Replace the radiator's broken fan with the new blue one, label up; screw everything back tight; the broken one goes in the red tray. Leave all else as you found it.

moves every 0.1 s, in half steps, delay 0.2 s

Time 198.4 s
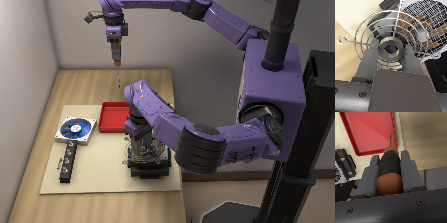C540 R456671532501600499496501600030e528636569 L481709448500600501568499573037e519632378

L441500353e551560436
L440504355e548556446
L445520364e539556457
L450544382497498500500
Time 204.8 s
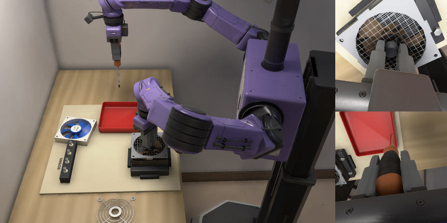C540 R456671532501600499496501600030e528636569 L488714464500600501566500575021e512629389

hold
hold
L485484496
L467472490
L432468479
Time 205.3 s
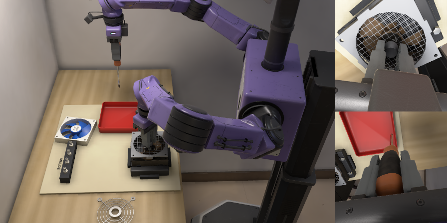C540 R456671532501600499496501600030e528636569 L488713464500600500567500575021e513628389

L399476467e491518495
L373486458e480528502
L358496454499502502500e474532509
L356506454e468534520
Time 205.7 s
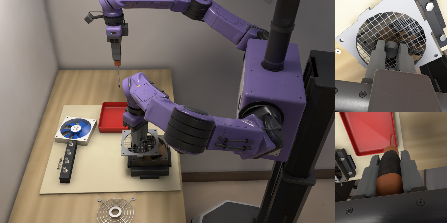C540 R456671532501600499496501600030e528636569 L478709460500600500567499575021e513628388

L363520457e465536526
L394550468e464542524
L430580477e465548520
L463598487
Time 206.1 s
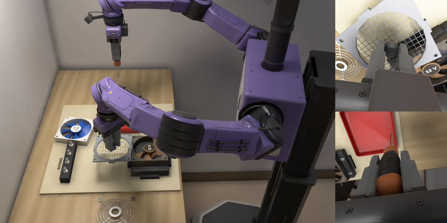C540 R456671532501600499496501600030e528636569 L456710454501600500567499574021e509634390

L484598494
L496580499
L500558500
L502534501
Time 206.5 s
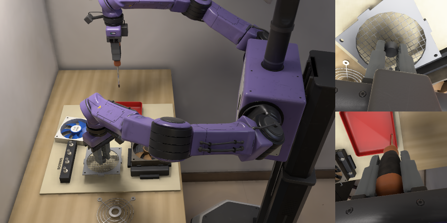C540 R456671532501600499496501600030e528636569 L449724451500600500567500574021e504640393

hold
hold
hold
hold
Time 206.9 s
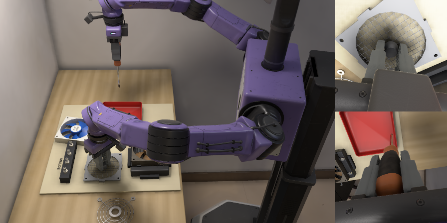C540 R456671532501600499496501600030e528636569 L449730451500600500567500574021e502643394

L500500500500500500515
hold
hold
hold
L503496500
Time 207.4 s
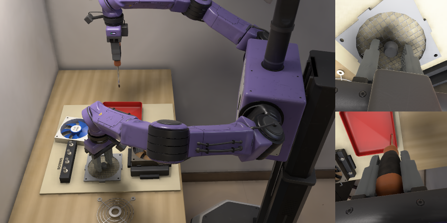C540 R456671532501600499496501600030e528636569 L449730452500600500567500574036e502643394

L503476500
L506450502
L515414504e519468487
L529388509500500500504
L554384517
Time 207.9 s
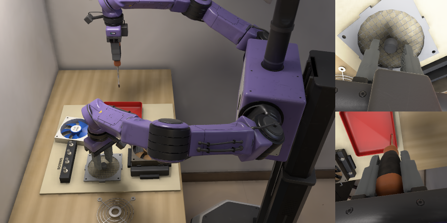C540 R456671532501600499496501600030e528636569 L450726452500600500567500574036e503642394

L581396524500500500511
L609430535e539452478
L631462540498500499506e535460480
L641486544e530468486
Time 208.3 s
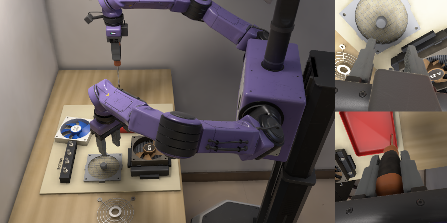C540 R456671532501600499496501600030e528636569 L458709454499600500567500574047e508634391

L640496542500500497503e526470494
L621500537e520474498
L595500528e514480502
L560502516
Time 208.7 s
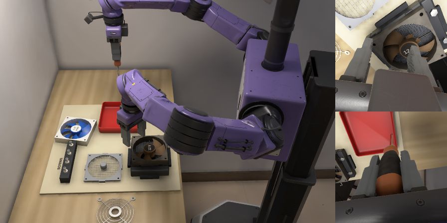C540 R456671532501600499496501600030e528636569 L478706461499600500567501574056e513628388

L532502509
hold
hold
hold
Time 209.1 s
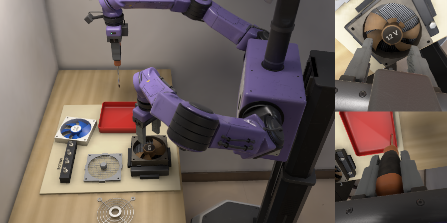C540 R456671532501600499496501600030e528636569 L488706463500600500567500574056e515626388

hold
L500520500500498500500
L500540500
L500562500
L502570501e475524511
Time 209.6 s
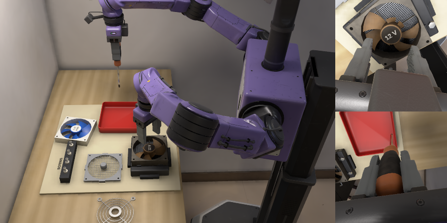C540 R456671532501600499496501600030e528636569 L488707464500600500567500574056e515626388

L500564500e477526509
L501554498e481524507
L500534500
hold
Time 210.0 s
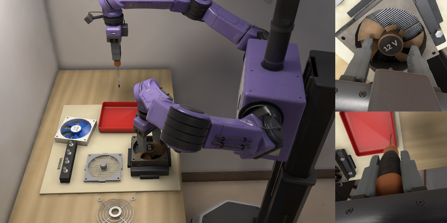C540 R456671532501600499496501600030e528636569 L488717464500600500566500575056e512629390

L502506501
L500500500500500500477
hold
L500500500
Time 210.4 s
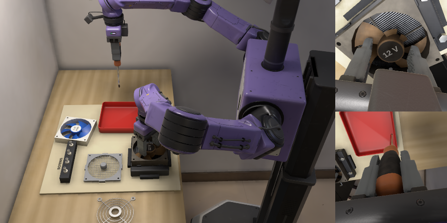C540 R456671532501600499496501600030e528636569 L488720464500600500566500575051e510631391

hold
L500498500
L500484500
L500468500
L500446500
L502432501e523478488
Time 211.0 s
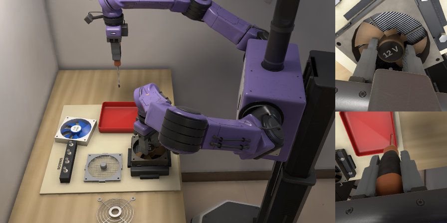C540 R456671532501600499496501600030e528636569 L488720464500600500566500575041e510630391

L502428501e523478488
L503436500
L501456498
L500476500
